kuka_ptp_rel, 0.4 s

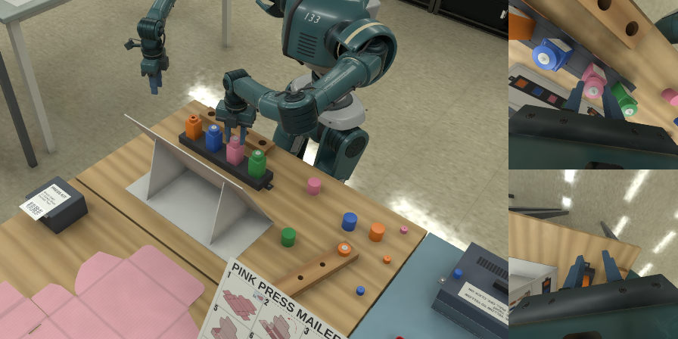R joints 91 50 -103 97 -90 77 86, 478 -253 997, 0 2 -100, -64 -77 -1, 33. L joints 90 25 -109 116 -99 74 137, 350 59 968, 1 1 -100, -70 71 0, 34. Torso joints 496. Base. Camera 934 1147 2050, -37 -61 -70, -88 48 4

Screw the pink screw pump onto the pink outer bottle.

R: PTP_REL {A1 -0.44, A2 -0.09, A3 -0.21, A4 -0.10, A5 -0.35, A6 -0.52, A7 0.07}
L: PTP_REL {A1 1.58, A2 -1.26, A3 -2.35, A4 -0.37, A5 0.53, A6 -2.05, A7 -46.29}
L: GRIP(0.0)
SET_torso({t1 4.6})
